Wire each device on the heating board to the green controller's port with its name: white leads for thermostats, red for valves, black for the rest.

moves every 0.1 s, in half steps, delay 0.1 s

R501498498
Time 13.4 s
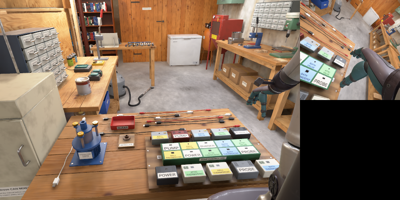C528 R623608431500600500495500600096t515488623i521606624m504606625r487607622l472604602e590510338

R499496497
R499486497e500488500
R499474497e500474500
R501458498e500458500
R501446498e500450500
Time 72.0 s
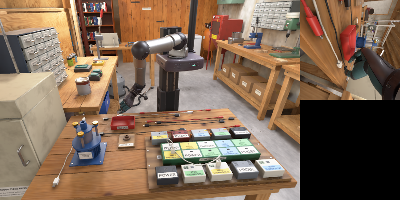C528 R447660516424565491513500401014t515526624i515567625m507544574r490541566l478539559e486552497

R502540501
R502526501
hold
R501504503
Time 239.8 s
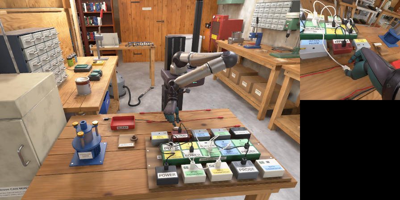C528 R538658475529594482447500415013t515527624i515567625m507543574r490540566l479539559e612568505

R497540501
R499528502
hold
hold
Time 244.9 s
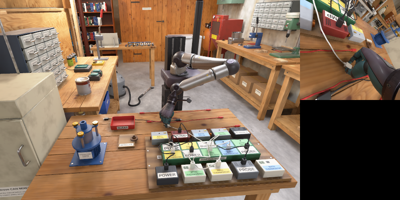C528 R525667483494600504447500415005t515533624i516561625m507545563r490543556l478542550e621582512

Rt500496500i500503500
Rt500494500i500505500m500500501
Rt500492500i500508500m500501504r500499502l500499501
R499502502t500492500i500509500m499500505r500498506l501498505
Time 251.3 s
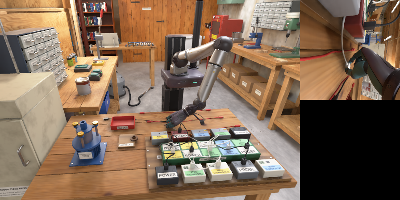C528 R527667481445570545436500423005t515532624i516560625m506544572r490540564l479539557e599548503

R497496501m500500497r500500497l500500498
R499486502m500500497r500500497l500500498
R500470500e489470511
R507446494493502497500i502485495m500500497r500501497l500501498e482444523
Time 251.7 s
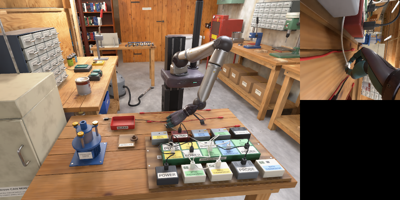C528 R527666481445570545436500423004t515533624i516560625m507544568r490540560l479540555e599547503

R520422482485506494500
R535400471475510488500m500500497l500501498
R550386462470512484500
R556380456464514481500t501514496m500501498r499501499
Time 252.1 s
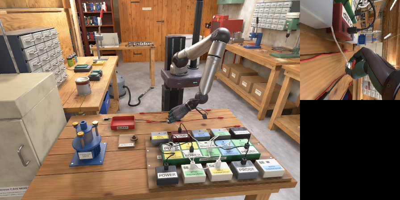C528 R530655479448575541434496425004t515533624i516560625m507544565r490541557l479541552e596535509

R561378451464516481500
R566382449462516483500
R572390443462516483500m500500499r500501499l500501499
R582410434462516481500
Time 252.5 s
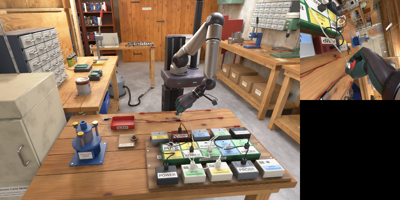C528 R541635470460587528427488433005t515532624i516560625m507545563r490542557l478541552e590517523

R592434425464516481500e493482523
R602460418464514481500
R607478416462514481500
R610492415462514481500
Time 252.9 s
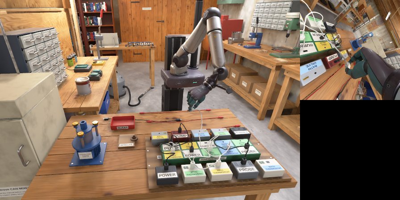C528 R557622456472595511419483443005t515532624i516560625m507545563r490542556l478542551e588513530

R610496415462516481500
R610498415462516481500
R610498415462516481500
R610500415462514481500
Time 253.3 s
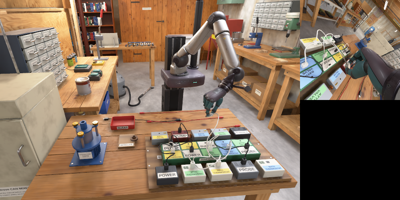C528 R577622440483598491413480455005t515532624i516560625m507545562r490542556l478542551e595519526

R610500415461514480500
R610500415460514482500
R610500415462516483500
R610502415462516481500
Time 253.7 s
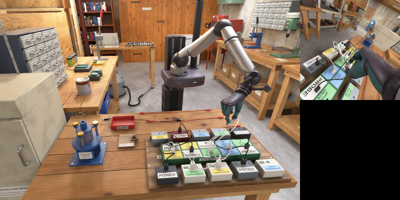C528 R596622424491595470407481468005t515532624i516560625m507545562r490542556l478542551e604529522

R610506415462514481500e539594457
R607522416461514480500
R601542420461514480500
R585566433462514481500
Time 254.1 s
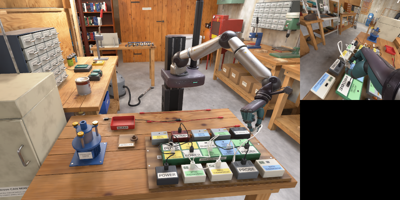C528 R616623408497587451403486480005t515532624i516560625m507545562r490542556l478542551e611545515

R564584452466512482500
R541590473473510487500
R520584487480506490500
R509570495488504493500
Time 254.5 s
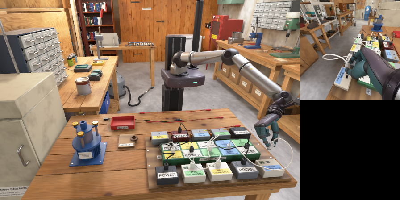C528 R628635398500576434401492491005t515532624i516560625m507545562r490542556l478542551e616568509

R501552498
R497532501
R497514501
hold
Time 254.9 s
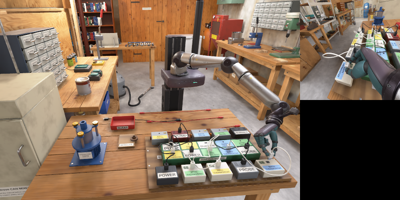C528 R630646397501572431400495493005t515532624i516560625m507545562r490542556l478542551e616577507

hold
hold
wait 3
R497504503496500499500
R497508503494502498500
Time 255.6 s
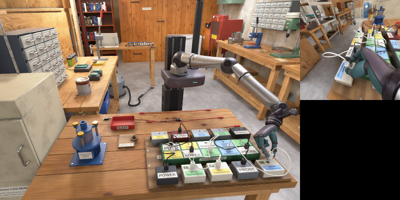C528 R630646397501572431400495493005t515532624i516560625m507545562r490542556l478542551e616578507

R497512503494502498500
R497512503
R497514503
R497516503
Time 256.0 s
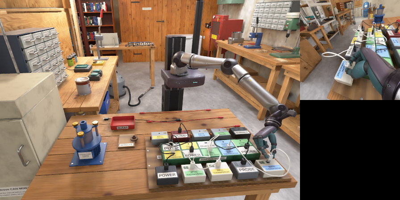C528 R630649397501570429400496494005t515532624i516560625m507545562r490542556l478542551e616580507

hold
hold
R497502501
hold
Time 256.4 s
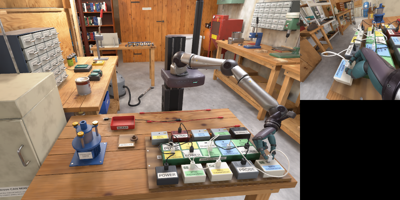C528 R630650397501570428400496494005t515532624i516560625m507545562r490542556l478542551e616581507

hold
hold
hold
Rt503524491i504477490m500500501r500500501l501499501
R497504503t505536483i507466481
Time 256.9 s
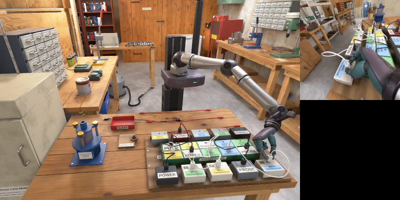C528 R630650397501570428400496494005t515532624i516560625m507545562r490542556l478542551e616581507

R497506503t505536482i506465480r500501500
R497508503t503538481i502464479
R497514503m500500499l500501499
R499516504i507465480
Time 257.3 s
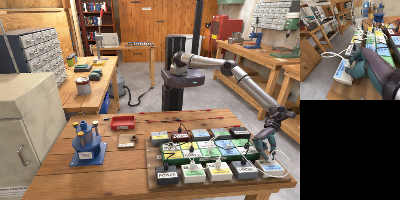C528 R630651397501570428400496494004t516533624i517559625m507545563r490543556l479541552e616582507

hold
R497510503
hold
hold
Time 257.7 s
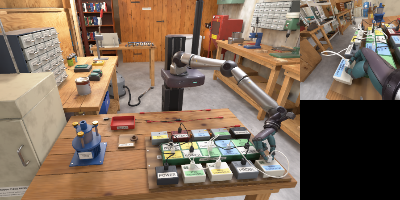C528 R630651397501569428400496494004t516533624i516559625m507545562r490543556l478542551e616583507

hold
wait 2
R499514504501500503500
R501520503
R501524503501506503500
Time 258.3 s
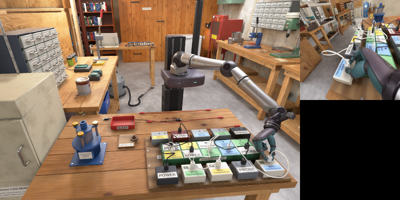C528 R630652397501569428400495494003t517533624i516559625m507545562r490543556l478542551e616583507

R502524501501512503500
R501526503502516501500
R499526504503514499500
R496526505
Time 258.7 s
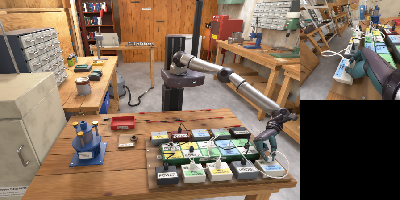C528 R630652397495568427400493500003t517535623i516561625m507545562r490543556l478542551e613593504

R495526502503498499500
R494528504504488500500
R492528503504482500500
R492520503503472499500
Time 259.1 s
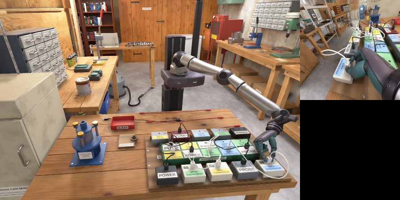C528 R631653397496569427400493498002t517536623i516562625m507545562r490543556l478542551e612595504

R490520503503466499500
R493512501504480500500
R496500500504504500500
R497494501503518499500
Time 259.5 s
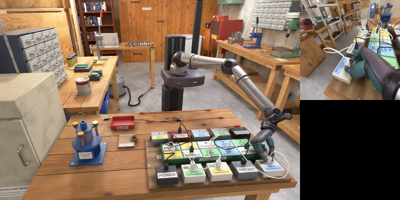C528 R630654397506569428402493484002t519536623i515561625m507545562r490543556l478542551e618581510

R497490501503518499500
hold
R495492502501506498500
hold
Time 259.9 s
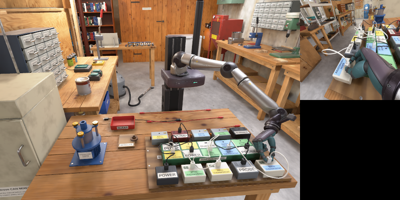C528 R630653397500570429400493493003t517535623i515561625m507545562r490543556l478542551e616585507

hold
hold
R497496503
hold
hold
